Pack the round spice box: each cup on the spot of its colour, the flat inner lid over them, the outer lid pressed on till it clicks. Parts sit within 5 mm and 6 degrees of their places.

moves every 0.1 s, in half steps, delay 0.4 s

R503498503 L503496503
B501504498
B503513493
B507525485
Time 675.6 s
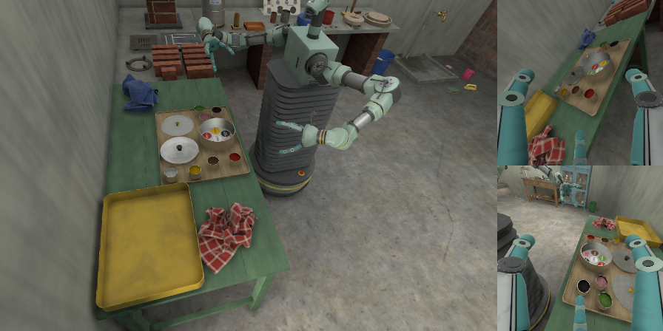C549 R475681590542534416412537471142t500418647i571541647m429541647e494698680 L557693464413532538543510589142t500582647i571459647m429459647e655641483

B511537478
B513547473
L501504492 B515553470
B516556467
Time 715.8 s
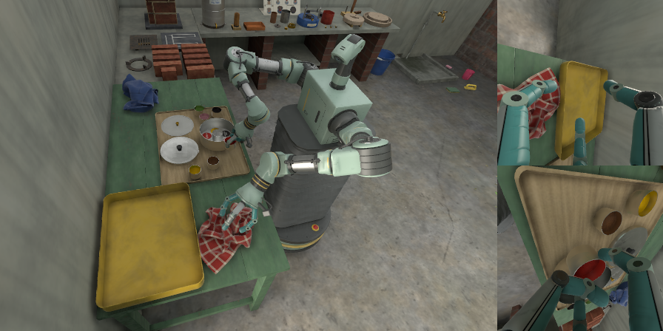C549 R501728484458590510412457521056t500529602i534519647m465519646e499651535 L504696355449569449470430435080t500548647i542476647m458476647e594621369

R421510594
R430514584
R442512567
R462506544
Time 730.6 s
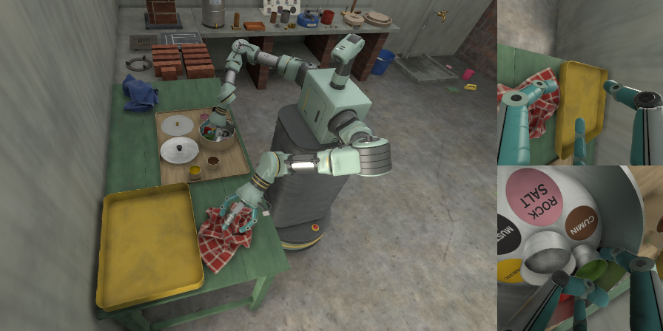C549 R472749507469590468438456435061t500529602i539522646m463520647e506666588 L504696355449569449470430435080t500548647i542476647m458476647e594621368

Ri495497500m502499500
Ri500499500m500501500
Ri503501500m499501500
hold
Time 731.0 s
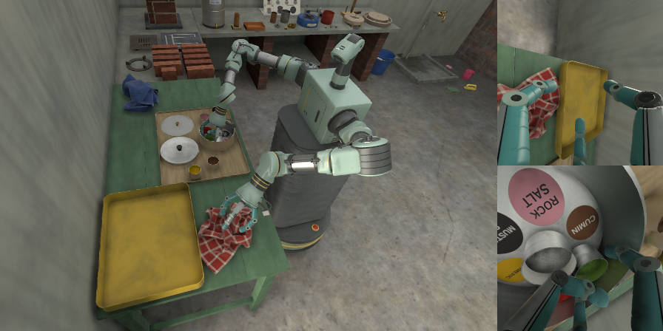C549 R472749507470590469438457435067t500529602i543524646m460523647e506665587 L504696355449569449470430435080t500548647i542476647m458476647e594621368

hold
hold
R501478501
R501456501
R503430500
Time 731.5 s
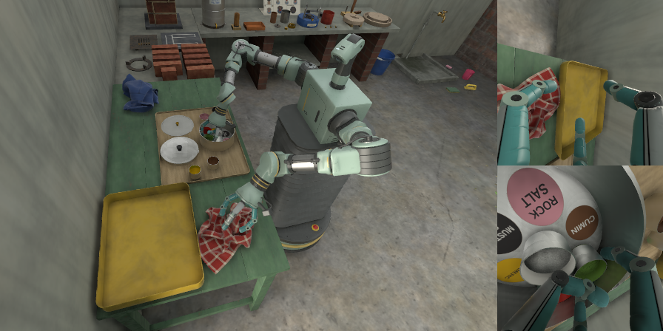C549 R472749507470590469438457435062t500529602i539522647m461522647e506665587 L504696355449569449470430435080t500548647i542476647m458476647e594621368

R503418495
R499430474500506500500
R495454449500516500500
R493482426500528500500
R493498413500538500500
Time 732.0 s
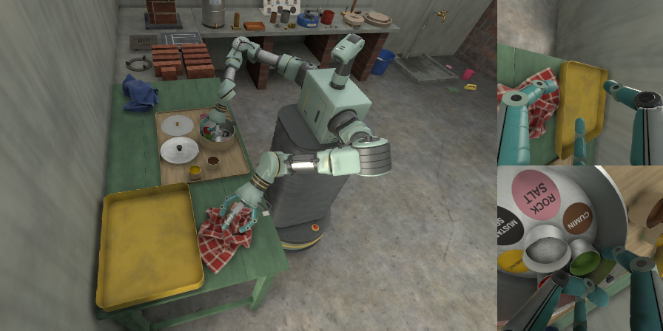C549 R472743507470590469438457435062t500529602i539522647m461522647e507661588 L504696355449569449470430435080t500548647i542476647m458476647e594621368

R494508409499542501500
R494510409500544503500
R493512410500544503500
R491514412500546500500
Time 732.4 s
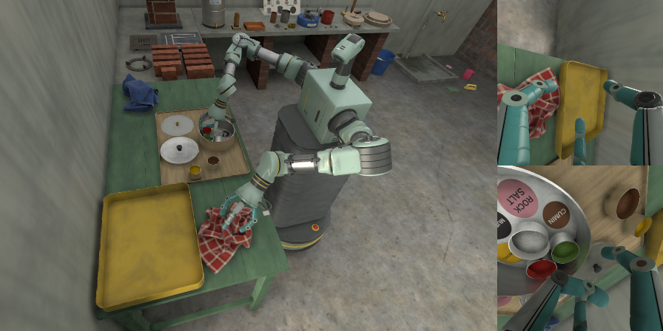C549 R471733499467590472432457441062t500529602i539522647m461522647e504656581 L504696355449569449470430435080t500548647i542476647m458476647e594621368

R491516412500546500500
R490516410499544501500
R488516411499544501500
R488516414499542501500
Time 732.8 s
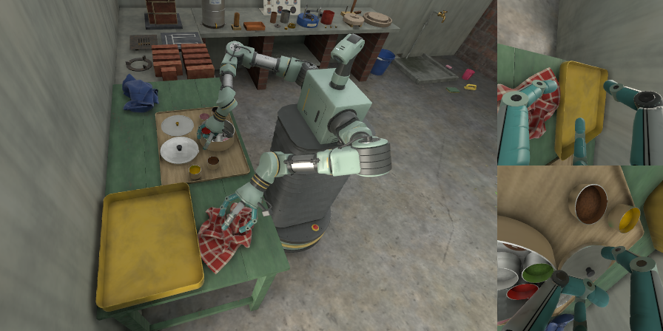C549 R469735482460590482418456462062t500529602i539522647m461522647e498657558 L504696355449569449470430435080t500548647i542476647m458476647e594621368

R489514419499534501500
R492512427499524501500
R493506450500514500500
R496502471
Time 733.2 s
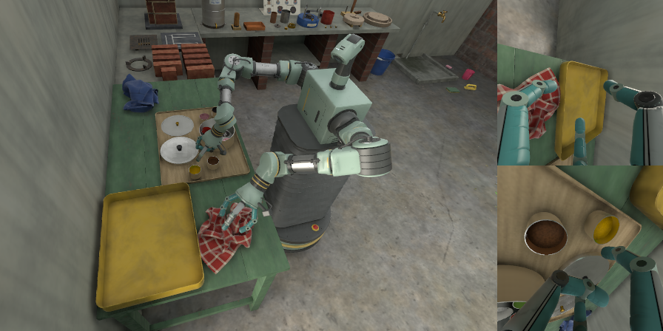C549 R467738467457590493411456485062t500529602i539522647m461522647e497661534 L504696355449569449470430435080t500548647i542476647m458476647e594621368

R498498489
hold
hold
R503498503
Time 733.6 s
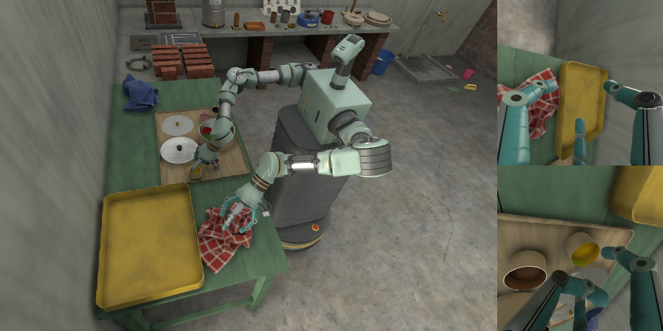C549 R464742451457590503410456505062t500529602i539522647m461522647e502665515 L504696355449569449470430435080t500548647i542476647m458476647e594621369

hold
R501504504
R501518507499498501500
R501528507
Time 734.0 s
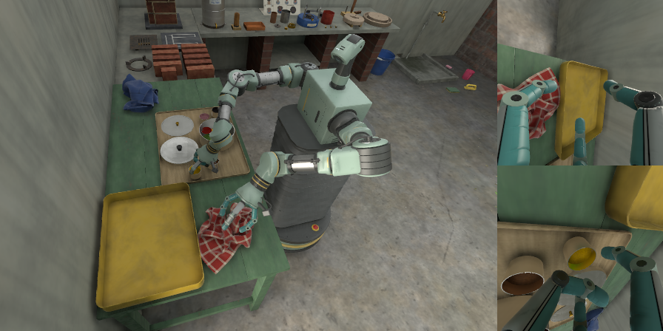C549 R464742449457590503410457505062t500529602i539522647m461522647e503666513 L504696355449569449470430435080t500548647i542476647m458476647e594621369

R502534506
R503528503
R501520501
R501512501
hold
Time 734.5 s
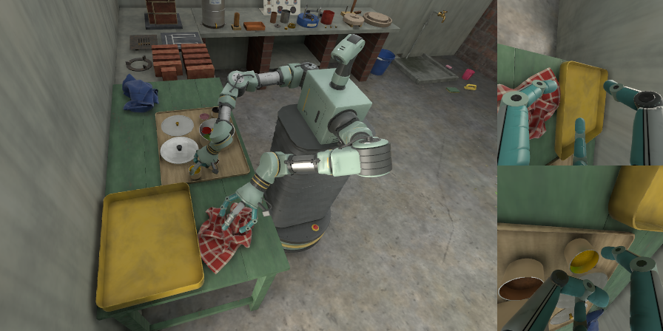C549 R464745450456590502410456505062t500529602i539522647m461522647e502668514 L504696355449569449470430435080t500548647i542476647m458476647e594621369

hold
hold
hold
hold
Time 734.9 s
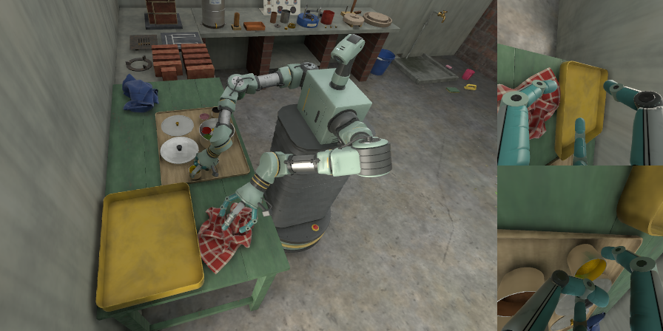C549 R464750450456590502410456504062t500529602i539522647m461522647e503671513 L504696355449569449470430435080t500548647i542476647m458476647e594621369

hold
Ri495498500m504498500
hold
Ri496498500m504498500
hold
Ri497498500m503498500
Ri496498500m504498499
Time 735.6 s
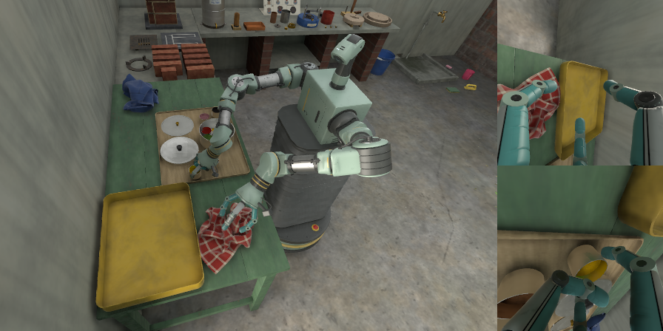C549 R464750450456590502410456504062t500529602i539522647m461522647e503672513 L504696355449569449470430435080t500548647i542476647m458476647e594621369

Ri495498500m506498499
Ri495498499
Ri494499499m507498499
Rm508499499
hold
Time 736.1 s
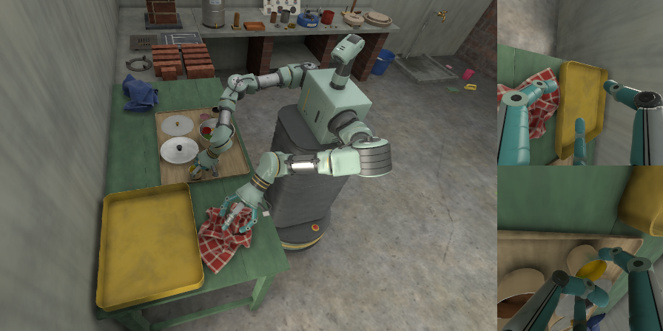C549 R464750450456590502410456505057t500529602i535519647m465520647e503672513 L504696355449569449470430435080t500548647i542476647m458476647e594621369

hold
R504478504499502501500
R505458512499506501500
R507436529500518500500
R511428549500530500500
R514432565500540500500
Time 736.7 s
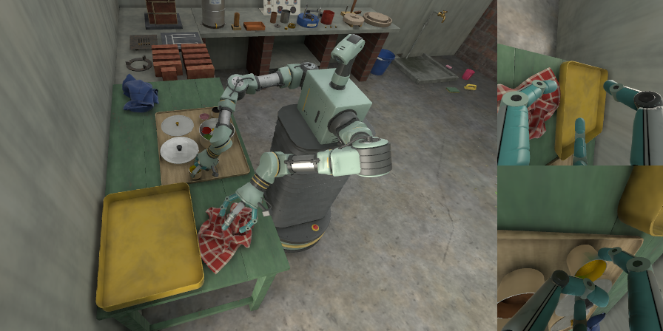C549 R464750450456590502410456505056t500529602i535519647m466519647e503672513 L504696355449569449470430435080t500548647i542476647m458476647e594621369

R518444575500544500500
R516456582501546499500
R516464585501544499500
R516470587500544500500e490484546
